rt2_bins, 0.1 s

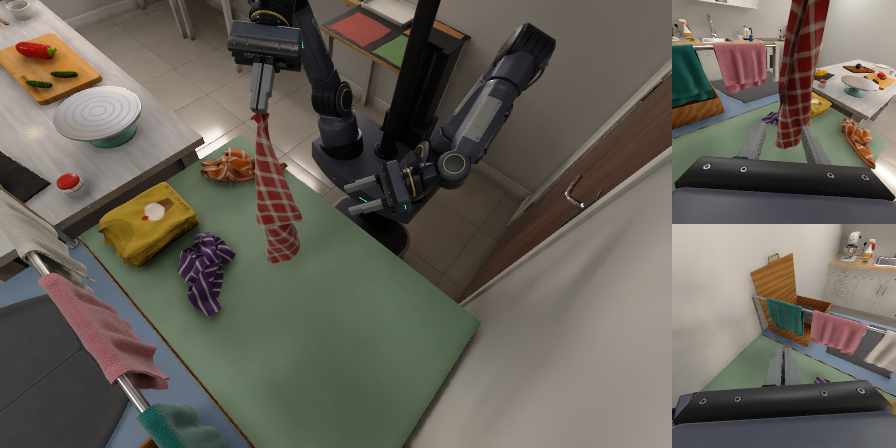R 512 9 1396, 72 51 -47, 57 -82 0, 2. L 405 151 1161, 71 -61 -34, -65 -76 0, 50. Base. Camera 773 366 1747, -43 -29 -86, -65 75 7

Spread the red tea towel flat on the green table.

0 128 128 128 128 128 128 250 128 128 128 128 128 128 139 128 128 128
